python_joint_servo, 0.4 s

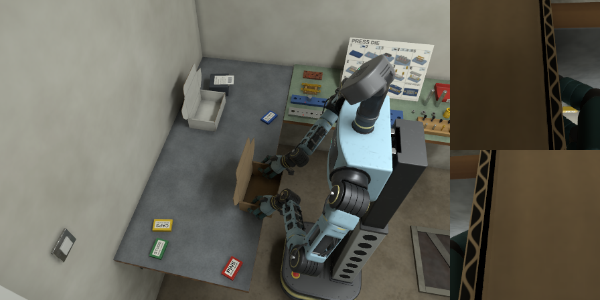R joints 1 39 -63 111 -29 -65 -6, 385 -145 42, 72 -5 -70, 7 100 0, 26, tips 19 -20 129, 19 22 129, -19 12 130, -19 -17 129. L joints 19 32 -81 104 -20 -68 -3, 391 73 32, 69 -3 -73, 5 100 0, 4, tips 19 12 128, 19 -8 126, -19 -8 129, -19 12 129. Torso joints 832. Base. Camera 249 813 1462, 19 -58 -79, -97 -24 -6
right.servo_j([0.022, 0.682, -1.091, 1.942, -0.500, -1.126, -0.109])
right.gripper.move(0.026)
right.move_thumb(0.019, -0.020, 0.129)
right.move_index(0.019, 0.022, 0.129)
right.move_middle(-0.019, 0.012, 0.130)
right.move_ring(-0.019, -0.017, 0.129)
left.servo_j([0.333, 0.560, -1.409, 1.822, -0.354, -1.195, -0.057])
left.gripper.move(0.004)
left.move_thumb(0.019, 0.012, 0.128)
left.move_index(0.019, -0.008, 0.126)
left.move_middle(-0.019, -0.008, 0.129)
left.move_ring(-0.019, 0.012, 0.129)
torso.move(0.832)
base.move(0.000, 0.000, 0.000)

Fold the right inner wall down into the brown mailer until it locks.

right.servo_j([0.022, 0.686, -1.088, 1.942, -0.496, -1.125, -0.107])
right.gripper.move(0.006)
right.move_thumb(0.019, -0.010, 0.126)
right.move_index(0.019, 0.004, 0.123)
right.move_middle(-0.019, -0.013, 0.119)
right.move_ring(-0.019, 0.000, 0.122)
left.servo_j([0.331, 0.565, -1.410, 1.821, -0.362, -1.188, -0.050])
left.gripper.move(0.000)
left.move_thumb(0.019, 0.003, 0.123)
left.move_index(0.019, 0.000, 0.121)
left.move_middle(-0.019, 0.018, 0.114)
left.move_ring(-0.019, -0.012, 0.116)
